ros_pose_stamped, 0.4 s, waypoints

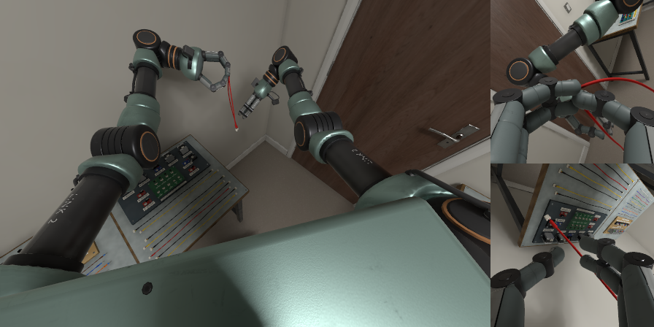R 640 -126 330, -18 68 -71, -81 30 50, 16, tips 0 -17 145, 12 16 146, -12 16 146. L 620 -78 508, -30 -91 -27, -67 40 -62, 0, tips 0 9 129, 12 0 131, -12 0 131. Base. Camera 122 -15 812, 49 -11 -86, -22 -98 0
right_pose: {position: {x: 0.6402, y: -0.1258, z: 0.3297}, orientation: {x: -0.462, y: 0.801, z: 0.368, w: 0.099}}
right_gripper: {position: 0.0160}
right_thumb: {thumb_x: 0.0000, thumb_y: -0.0172, thumb_z: 0.1452}
right_index: {index_x: 0.0115, index_y: 0.0159, index_z: 0.1464}
right_middle: {middle_x: -0.0115, middle_y: 0.0159, middle_z: 0.1464}
left_pose: {position: {x: 0.6196, y: -0.0777, z: 0.5082}, orientation: {x: 0.218, y: -0.768, z: 0.501, w: 0.335}}
left_gripper: {position: 0.0000}
left_thumb: {thumb_x: 0.0000, thumb_y: 0.0087, thumb_z: 0.1293}
left_index: {index_x: 0.0115, index_y: -0.0002, index_z: 0.1308}
left_middle: {middle_x: -0.0115, middle_y: -0.0002, middle_z: 0.1310}
base: {forward: 0.0000, left: 0.0000, turn_left: 0.000}

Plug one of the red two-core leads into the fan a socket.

right_pose: {position: {x: 0.6394, y: -0.1261, z: 0.3301}, orientation: {x: -0.461, y: 0.801, z: 0.368, w: 0.099}}
right_gripper: {position: 0.0162}
right_thumb: {thumb_x: 0.0000, thumb_y: -0.0177, thumb_z: 0.1449}
right_index: {index_x: 0.0115, index_y: 0.0162, index_z: 0.1465}
right_middle: {middle_x: -0.0115, middle_y: 0.0162, middle_z: 0.1465}
left_pose: {position: {x: 0.6183, y: -0.0770, z: 0.5095}, orientation: {x: 0.219, y: -0.768, z: 0.500, w: 0.335}}
left_thumb: {thumb_x: 0.0000, thumb_y: -0.0058, thumb_z: 0.1188}
left_index: {index_x: 0.0115, index_y: 0.0125, index_z: 0.1213}
left_middle: {middle_x: -0.0115, middle_y: 0.0126, middle_z: 0.1218}
base: {forward: 0.0001, left: -0.0002, turn_left: 0.000}
